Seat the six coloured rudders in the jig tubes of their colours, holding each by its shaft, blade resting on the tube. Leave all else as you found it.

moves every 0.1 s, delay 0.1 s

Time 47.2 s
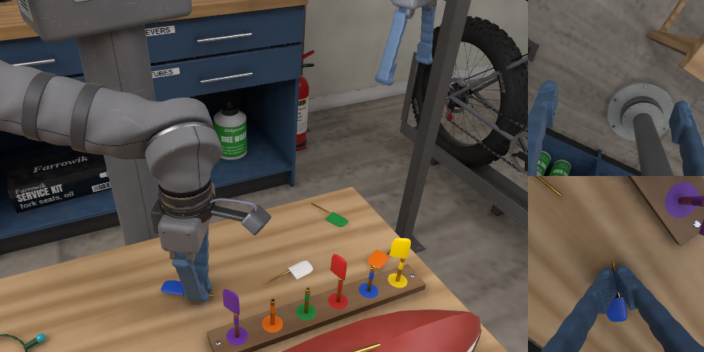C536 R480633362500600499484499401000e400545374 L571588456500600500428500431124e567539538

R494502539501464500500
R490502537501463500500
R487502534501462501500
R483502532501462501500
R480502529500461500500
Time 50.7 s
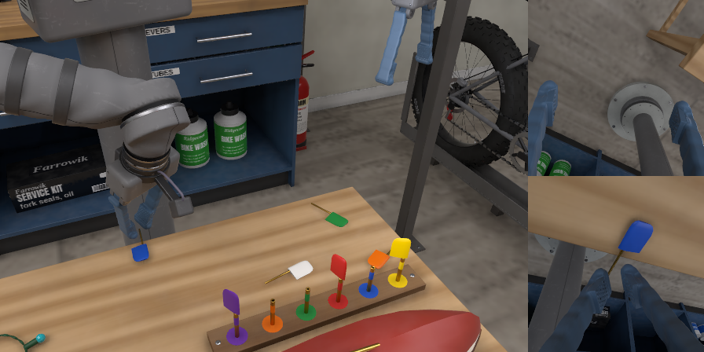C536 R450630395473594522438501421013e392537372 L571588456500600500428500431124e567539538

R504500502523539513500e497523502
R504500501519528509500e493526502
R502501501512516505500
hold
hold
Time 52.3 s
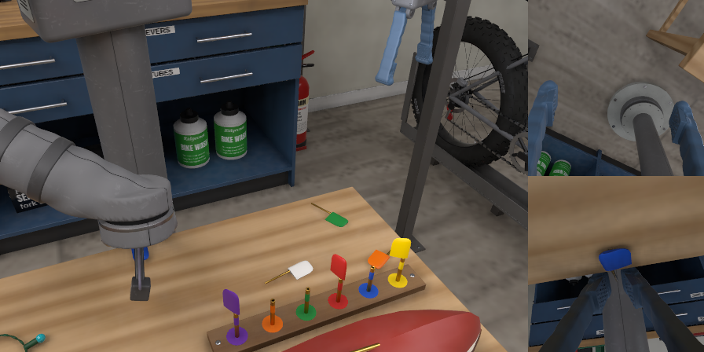C536 R452633396477573565406500467013e395548374 L571588456500600500428500431124e567539538

hold
hold
hold
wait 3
R500496499
R502491497
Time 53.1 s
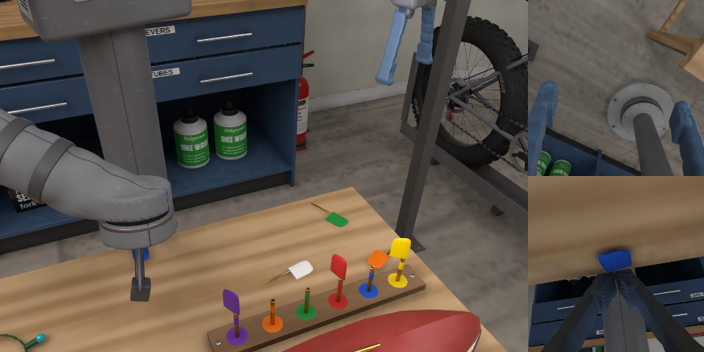C536 R452633396477573565406500467001e395548374 L571588456500600500428500431124e567539538

R509485490496500498500
R519482482491500496500
R533481477482499493500
R545482476474499490500
R555483477469499489500
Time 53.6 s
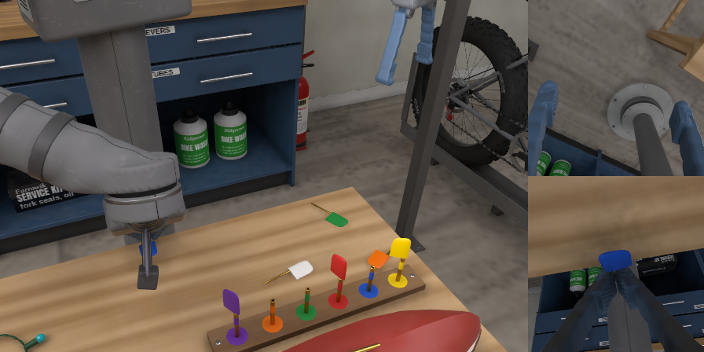C536 R458627390480581555406500466002e396543373 L571588456500600500428500431124e567539538

R561483478469499488500
R565484479470500488500
R566485480471500488500
R567486481472500488500
R568486481472499488500
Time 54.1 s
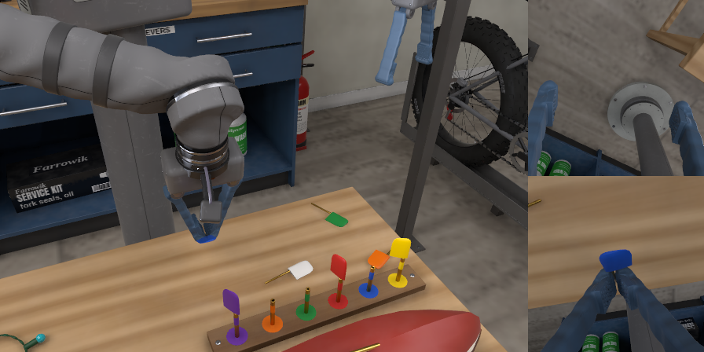C536 R484621381494599516406500466002e407532375 L571588456500600500428500431124e567539538

R568487481473499489500
R568488481473499489500
R568489481472499489500
R568490481471499488500e546494530
R567491480469500487500
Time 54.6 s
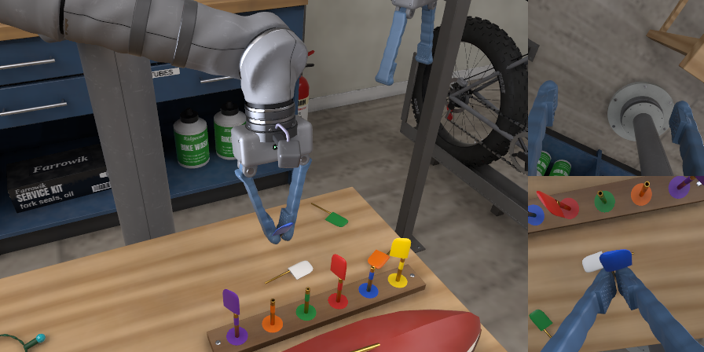C536 R509616374507598482407500464002e425528383 L571588456500600500428500431124e567539538

R565492479469500487500
R559494479470499487500
R551496480472499489500
R538499483479499492500
R525502487487499495500
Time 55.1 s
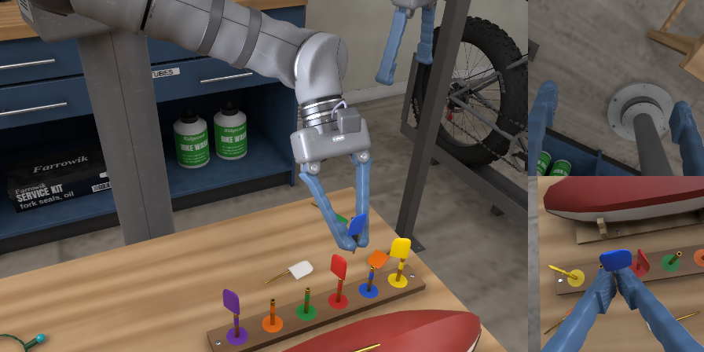C536 R536613364522578441407500464002e443530398 L571588456500600500428500431124e567539538

R513502491
hold
hold
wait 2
R500502499
R500504499
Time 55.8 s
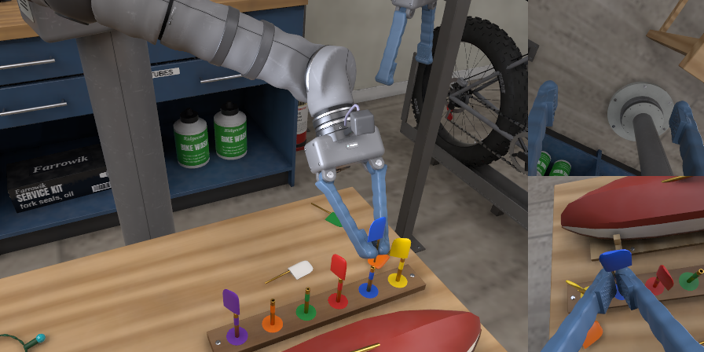C536 R541613361525572435407500463002e447535403 L571588456500600500428500431124e567539538

R500506499
R500507500
R500508500e499510500
R500509500e498512499
R500508500
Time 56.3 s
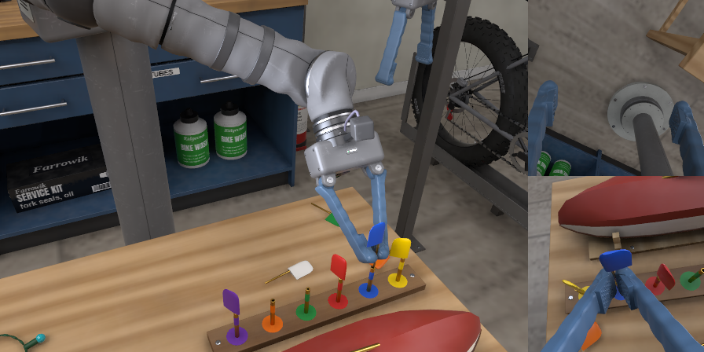C536 R541616361525572436407500463002e448537403 L571588456500600500428500431124e567539538

R500507499
R500505500
hold
hold
hold
